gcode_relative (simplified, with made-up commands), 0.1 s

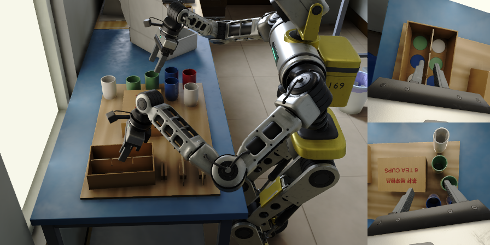R 508 -177 172, 40 14 -91, 34 -94 1, 77. L 558 228 83, 42 4 -91, 11 -99 0, 24. Base. Camera 335 1071 860, 4 -79 -61, -100 -6 1

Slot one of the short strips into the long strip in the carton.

T2 G91 G1 X-0.3 Y-0.7 Z9.3 A0.0 B-0.1 C-4.0 S24.5
